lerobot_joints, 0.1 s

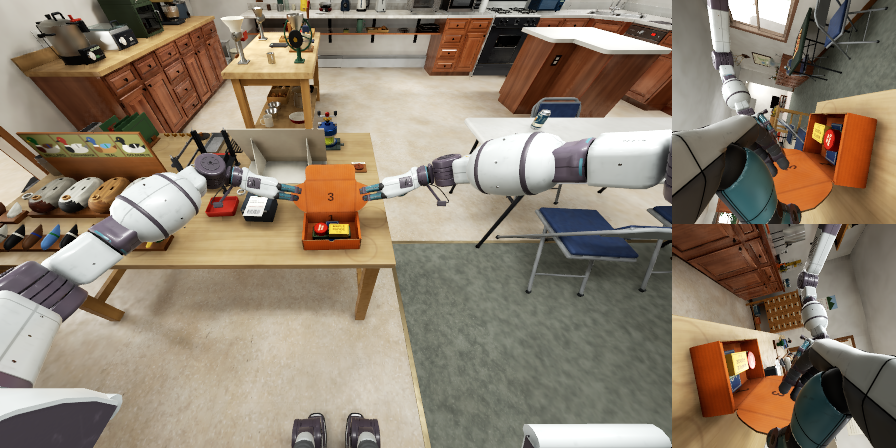R joints 102 46 -127 85 9 40 16, 729 -137 979, 52 50 -69, -47 85 25, 50, tips 21 23 153, 30 93 154, 6 93 154. L joints 53 48 -51 85 122 -56 -122, 728 176 980, 55 -48 -69, 44 86 -24, 50, tips 21 -23 153, 30 -94 154, 6 -94 154. Torso joints 558. Base. Head 0 50. Camera 118 0 1534, 64 0 -77, 0 -100 0
{"right_j1.pos": 101.6, "right_j2.pos": 45.6, "right_j3.pos": -126.6, "right_j4.pos": 84.8, "right_j5.pos": 9.3, "right_j6.pos": 40.2, "right_j7.pos": 16.1, "right_grip.pos": 42, "right_thumb_x.pos": 21.4, "right_thumb_y.pos": 22.7, "right_thumb_z.pos": 153.2, "right_index_x.pos": 29.9, "right_index_y.pos": 92.8, "right_index_z.pos": 154.3, "right_middle_x.pos": 5.9, "right_middle_y.pos": 93.1, "right_middle_z.pos": 154.4, "left_j1.pos": 53.4, "left_j2.pos": 47.9, "left_j3.pos": -50.6, "left_j4.pos": 85.0, "left_j5.pos": 122.5, "left_j6.pos": -55.8, "left_j7.pos": -121.7, "left_grip.pos": 42, "left_thumb_x.pos": 21.3, "left_thumb_y.pos": -22.9, "left_thumb_z.pos": 153.0, "left_index_x.pos": 30.2, "left_index_y.pos": -93.5, "left_index_z.pos": 154.1, "left_middle_x.pos": 5.8, "left_middle_y.pos": -93.6, "left_middle_z.pos": 154.1, "t1.pos": 558.3, "forward.pos": 0.0, "left.pos": 0.0, "turn_left.pos": 0.0, "pan.pos": -0.1, "tilt.pos": 50.0}

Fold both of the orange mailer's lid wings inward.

{"right_j1.pos": 99.0, "right_j2.pos": 42.3, "right_j3.pos": -124.8, "right_j4.pos": 78.0, "right_j5.pos": 9.1, "right_j6.pos": 45.0, "right_j7.pos": 14.7, "right_grip.pos": 42, "right_thumb_x.pos": 21.2, "right_thumb_y.pos": 23.1, "right_thumb_z.pos": 153.4, "right_index_x.pos": 29.9, "right_index_y.pos": 93.0, "right_index_z.pos": 154.3, "right_middle_x.pos": 5.8, "right_middle_y.pos": 93.2, "right_middle_z.pos": 154.4, "left_j1.pos": 54.9, "left_j2.pos": 43.8, "left_j3.pos": -50.2, "left_j4.pos": 78.4, "left_j5.pos": 123.4, "left_j6.pos": -60.2, "left_j7.pos": -127.0, "left_grip.pos": 42, "left_thumb_x.pos": 21.4, "left_thumb_y.pos": -22.9, "left_thumb_z.pos": 153.0, "left_index_x.pos": 30.2, "left_index_y.pos": -93.5, "left_index_z.pos": 154.1, "left_middle_x.pos": 5.8, "left_middle_y.pos": -94.1, "left_middle_z.pos": 154.1, "t1.pos": 558.1, "forward.pos": 0.1, "left.pos": 0.0, "turn_left.pos": 0.0, "pan.pos": -0.1, "tilt.pos": 49.9}
